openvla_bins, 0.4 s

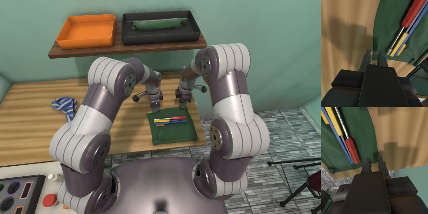R 122 -19 786, 0 55 84, -10 -83 54, 23. L -36 6 775, -1 56 83, 23 80 -55, 23. Base. Head -6 56. Camera 1460, 0 -56 -83

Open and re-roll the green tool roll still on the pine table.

128 128 128 128 128 128 64 138 125 125 129 120 115 62 128 128 128 128 128
